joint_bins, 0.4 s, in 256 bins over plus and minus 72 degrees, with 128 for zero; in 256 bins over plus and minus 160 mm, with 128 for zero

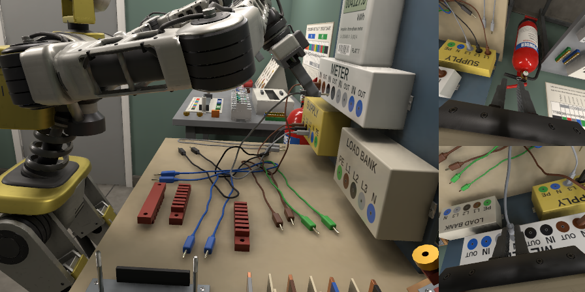R joints 100 25 -77 101 62 -98 75, 531 -73 231, 64 -6 -77, 8 100 -1, 12. L joints 135 72 -109 112 89 -75 35, 483 326 266, 64 -5 -77, 8 100 0, 21. Torso joints 356. Base. Camera 306 -764 334, 5 95 -32, 100 -4 4

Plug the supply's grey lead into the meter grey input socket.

127 127 128 125 127 129 126 1 128 128 128 128 128 128 128 48 128 128 128 128
